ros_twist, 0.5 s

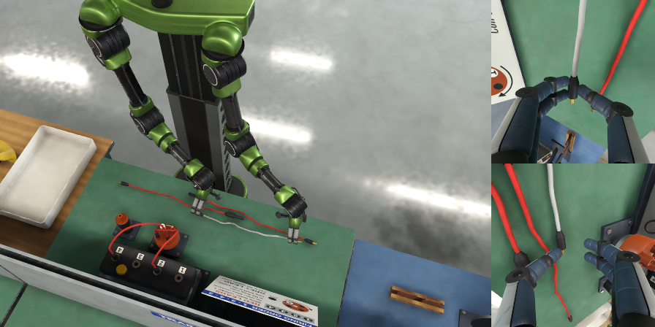R 334 165 62, 44 -14 -89, 89 -2 45, 33, tips 0 -26 145, 12 24 147, -12 24 147. L 343 601 73, 43 12 -89, -90 1 -44, 9, tips 0 14 143, 12 -13 146, -12 -13 146. Base. Camera 1087 631 1852, -50 -16 -85, -31 95 0

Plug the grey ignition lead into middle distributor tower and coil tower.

right_twist: {linear: {x: 0.000, y: 0.019, z: -0.001}, angular: {x: 0.00, y: 0.00, z: 0.00}}
right_gripper: {position: 0.033}
right_thumb: {thumb_x: 0.000, thumb_y: 0.000, thumb_z: 0.000}
right_index: {index_x: 0.000, index_y: 0.000, index_z: 0.000}
right_middle: {middle_x: 0.000, middle_y: 0.000, middle_z: 0.000}
left_twist: {linear: {x: 0.002, y: 0.024, z: 0.004}, angular: {x: 0.00, y: 0.00, z: 0.00}}
left_gripper: {position: 0.000}
left_thumb: {thumb_x: 0.000, thumb_y: 0.000, thumb_z: 0.000}
left_index: {index_x: 0.000, index_y: 0.000, index_z: 0.000}
left_middle: {middle_x: 0.000, middle_y: 0.000, middle_z: 0.000}
cmd_vel: {linear: {x: 0.000, y: 0.000}, angular: {z: 0.000}}
